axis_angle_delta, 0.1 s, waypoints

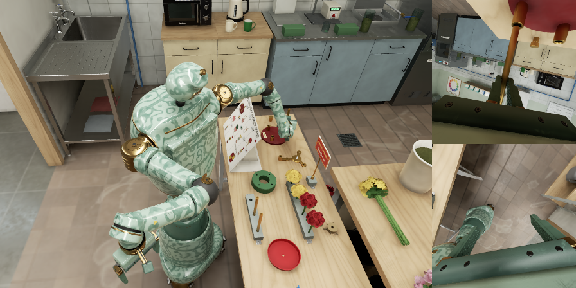R 332 -484 1242, 0 0 -100, 0 -100 0, 110. L 181 756 963, -40 87 -27, -91 -42 -1, 13. Base. Camera 736 -646 2118, -45 56 -70, 77 64 2

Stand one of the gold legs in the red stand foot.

right position: 0.0 0.0 0.0; rotation: 0.06 -0.99 0.13 0.2
left position: 0.0 0.0 -1.1; gripper: 0.0
base: 0.0 0.1 0.0
